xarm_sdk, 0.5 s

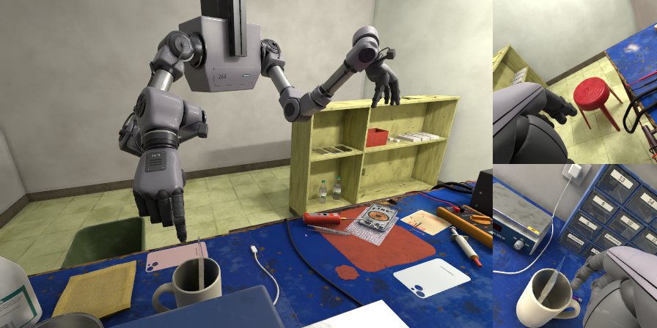R 528 -496 157, 4 3 -100, 86 -51 2, 43, tips 15 7 120, 24 86 121, 5 43 74, -11 40 66, -27 38 59. L 552 285 302, 7 -1 -100, -20 -98 -1, 96, tips 15 12 123, 26 -105 124, 5 -106 125, -16 -106 122, -40 -102 103. Base. Camera 896 -641 406, -72 60 -34, 65 76 -3
right.set_servo_cartesian([528.4, -495.8, 156.7, 178.9, -2.5, 59.7])
right.set_gripper_position(382)
right.move_thumb(15.1, 6.6, 120.3)
right.move_index(24.2, 86.3, 121.5)
right.move_middle(5.0, 43.3, 73.9)
right.move_ring(-11.3, 40.0, 66.1)
right.move_little(-27.1, 37.8, 59.2)
left.set_servo_cartesian([552.1, 284.9, 301.6, -179.6, -4.1, -11.5])
left.set_gripper_position(850)
left.move_thumb(15.0, 12.0, 123.1)
left.move_index(25.9, -105.4, 124.4)
left.move_middle(5.0, -106.2, 125.3)
left.move_ring(-16.1, -106.3, 121.7)
left.move_little(-39.7, -102.0, 103.2)
base.move(0.0, 0.0, 0.0)

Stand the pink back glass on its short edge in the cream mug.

right.set_servo_cartesian([485.3, -465.4, 126.2, 177.2, 18.8, 59.2])
right.set_gripper_position(384)
right.move_thumb(15.3, 6.7, 120.2)
right.move_index(24.1, 87.1, 121.4)
right.move_middle(5.0, 43.3, 74.0)
right.move_ring(-11.5, 39.9, 65.5)
right.move_little(-27.4, 37.7, 58.9)
left.set_servo_cartesian([552.2, 285.3, 301.7, -179.6, -4.1, -11.5])
base.move(0.0, -0.2, 0.0)
